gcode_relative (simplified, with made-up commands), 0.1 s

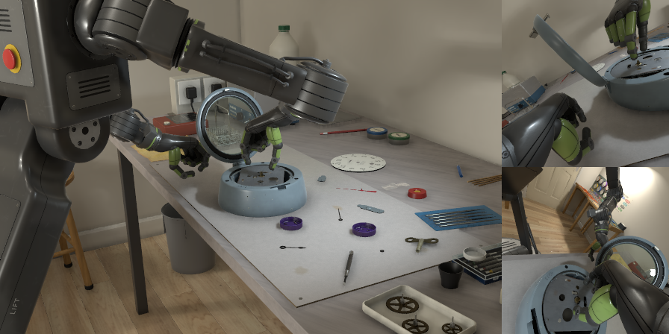R 435 -155 96, -3 10 -99, -24 96 11, 27, tips 15 17 125, 15 76 126, 6 43 75, -10 40 66, -21 39 60. L 433 43 26, 22 -29 -93, -91 29 -31, 3, tips 17 -34 107, 18 -60 107, 6 -43 74, -10 -40 66, -21 -39 59. Base. Camera -620 -997 554, 73 60 -33, 62 -78 -4

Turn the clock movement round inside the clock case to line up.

T1 G91 G1 X-1.4 Y-1.8 Z-6.0 A0.0 B0.0 C0.0 S27.4
T2 G91 G1 X0.0 Y0.0 Z0.0 A0.0 B0.0 C0.0 S2.9
